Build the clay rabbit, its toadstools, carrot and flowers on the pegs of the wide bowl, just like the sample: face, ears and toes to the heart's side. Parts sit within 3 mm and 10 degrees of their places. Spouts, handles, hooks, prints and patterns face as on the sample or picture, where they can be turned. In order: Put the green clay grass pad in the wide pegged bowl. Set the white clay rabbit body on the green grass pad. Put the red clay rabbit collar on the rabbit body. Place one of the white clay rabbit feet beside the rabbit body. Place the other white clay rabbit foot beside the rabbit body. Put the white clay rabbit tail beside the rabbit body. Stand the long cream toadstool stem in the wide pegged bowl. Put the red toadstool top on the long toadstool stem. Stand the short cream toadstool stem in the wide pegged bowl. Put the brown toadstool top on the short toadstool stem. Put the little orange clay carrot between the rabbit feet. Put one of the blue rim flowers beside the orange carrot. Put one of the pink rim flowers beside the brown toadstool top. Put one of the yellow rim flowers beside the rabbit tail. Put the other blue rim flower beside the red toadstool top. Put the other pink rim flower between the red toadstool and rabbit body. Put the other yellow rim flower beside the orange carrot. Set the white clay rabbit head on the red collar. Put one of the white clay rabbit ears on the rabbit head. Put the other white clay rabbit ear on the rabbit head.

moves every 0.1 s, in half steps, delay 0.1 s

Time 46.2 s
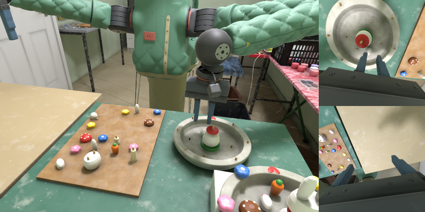C531 R386528395500600500403500526110e325500502 L529582374500600499404500528027e642503421

L408498471500478500503e404482439
L400500470500478500500
L398498469500476500500
L400500470500476500500
L402500471499476502500e392496452
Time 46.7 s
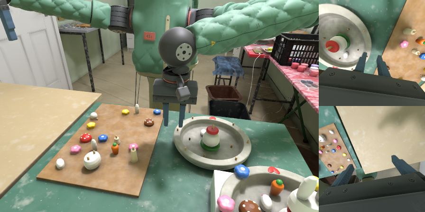C531 R386529394500600500403500526110e325500502 L504582366501600500400501508030e617499407

L402500471499476502500e392494458
L402500471497476501500
L402500471497476501500
L401498468499476502500
L403500469499476502500e388510473
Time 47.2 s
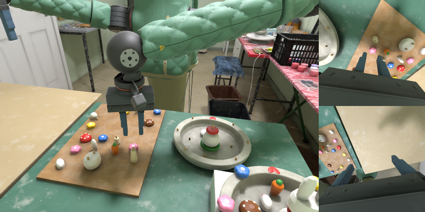C531 R386529395500600500403500526110e325500502 L476583358500600500401500485030e590498398

L400500470500476500500
L402498471500476500500
L403500469497476501500e383524485
L404500469497478501500e387524490
L410500472499480502500e388528493
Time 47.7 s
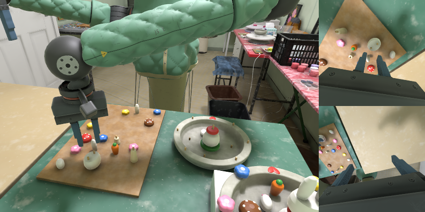C531 R386529395500600500403500526110e325499502 L449584349501600500407501463030e561500394

L431508478499486502500e409532495
L456516486497490501500e434532497
L480524492e457534495
L497524497499496502500e474532494
L502516501
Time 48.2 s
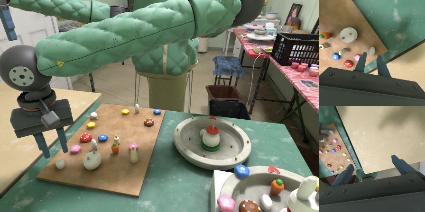C531 R386528395500600500403500526110e325499502 L435588344500600500411500454030e549504394

L501504503500500500500
hold
hold
hold
hold
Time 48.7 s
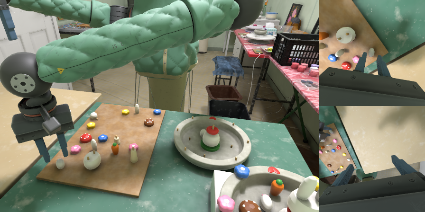C531 R386528395500600500403500526110e325499502 L435590344500600500412500453030e549505394

L506496500
hold
hold
hold
L504504502
L504512502
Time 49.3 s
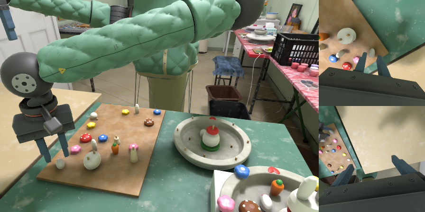C531 R386528395500600500403500526110e325499502 L435590344500600500412500453030e549505394

L504518502
L502518501
L502514501
L501508503
L503502503
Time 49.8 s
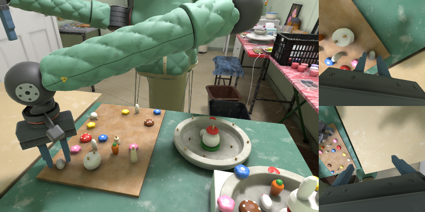C531 R386528395500600500403500526110e325499502 L435595344500600500412500453030e549508393

hold
hold
L502498501500500500482
hold
hold
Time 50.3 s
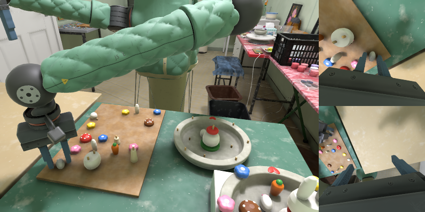C531 R386528395500600500403500526110e325499502 L435596344500600500412500453018e549508393

hold
hold
L502496501499500502493
L502496501499500502504
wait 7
L501496503
hold
hold
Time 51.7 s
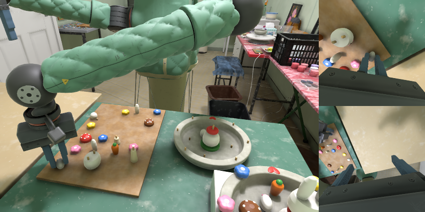C531 R386528395500600500403500526110e325499502 L435595344500600500412500453018e549508393

hold
L502482501
L504464502e484494502
L511442505500502500500e494482504
L522432509500504500500e509480504
L547450513500508500500e532482502
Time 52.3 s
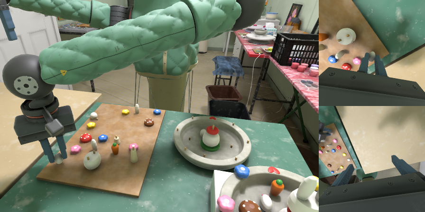C531 R386529395500600500403500526110e325499502 L436587344500600500411500454018e552502394

L570472518500512500500e555494499
L592482525500516500500e578498500
L605484528500520500500e589494504
L609484530501520498500
L610484532501520498500
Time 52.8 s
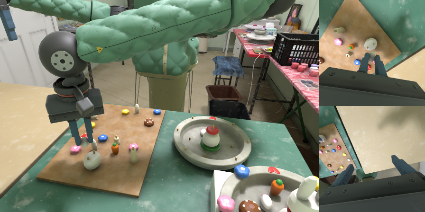C531 R386528394500600500403500526110e325499502 L458581350500600499406499467018e577496396

L611484530503522499500e597502516
L615484530502522501500
L613484531500522500500
L614486532501522498500e596508529
L611486530501522498500e588506532
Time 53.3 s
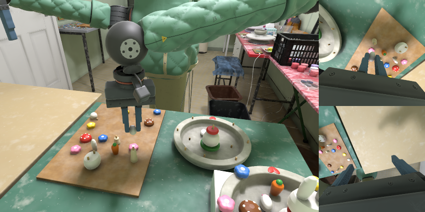C531 R386528395500600500403500526110e325500503 L487577358499600499401499487018e607495404

L611484530501522498500e593512536
L611484530500520500500e594516541
L613484529502520501500e594518545
L613484529503522499500e592520549
L611486530501522498500e587524551
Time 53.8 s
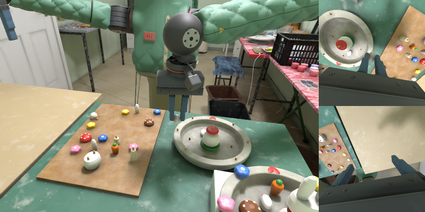C531 R386528395500600500403500526110e325499503 L517573366499600500400499506018e635498418

L603488529501520498500e578524552
L595490526500518500500e570524550
L576514520500516500500e554528537
L554540516501514498500
L533570509501512498500
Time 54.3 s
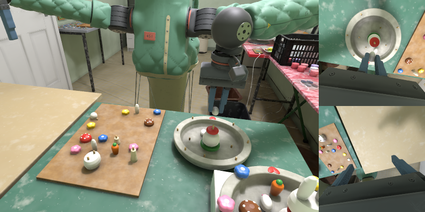C531 R386528395500600500403500526110e325499502 L541574372499600500403499523018e654505431

L519586506500512500500
L507572503500508500500e493526486
L503546503498504499500e488510487
L498520504
hold
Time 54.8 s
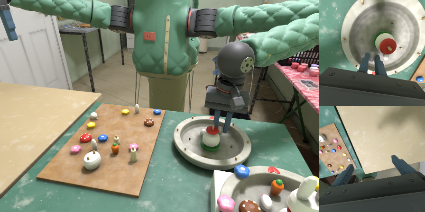C531 R386528394500600500403500526110e325500502 L545592373500600500405500531018e655511431

hold
hold
hold
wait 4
L497498501500502500500
L497502501
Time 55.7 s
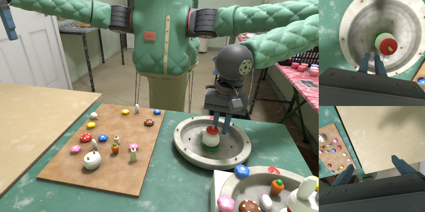C531 R386528395500600500403500526110e325500502 L545592373500600500405500531018e655511430

L499504502500502500500
L501506503
L500506504
L499506502
L499506502
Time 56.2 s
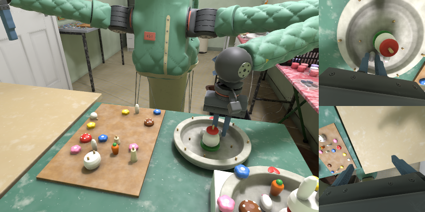C531 R386528395500600500403500526110e325500502 L545594373500600499405500532018e655512430

L499508502
L499504502
hold
hold
L499496502
hold
